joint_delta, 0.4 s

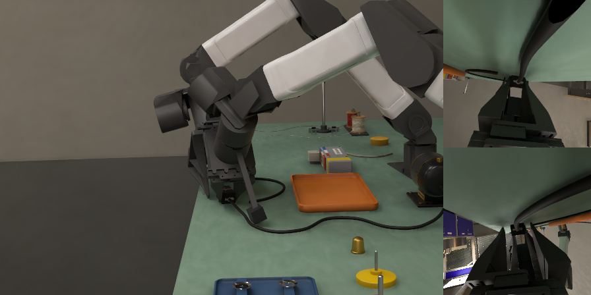R joints -2 41 81 71 39 -106, 461 -213 13, -11 78 -62, -99 -13 1, 50. L joints 43 55 61 22 59 -30, 456 -170 13, 7 -77 -63, 100 8 0, 24. Camera 576 1008 328, -9 -98 -19, -99 10 -4

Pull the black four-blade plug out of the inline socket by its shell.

R500497505499500502485 L500500500500500500490
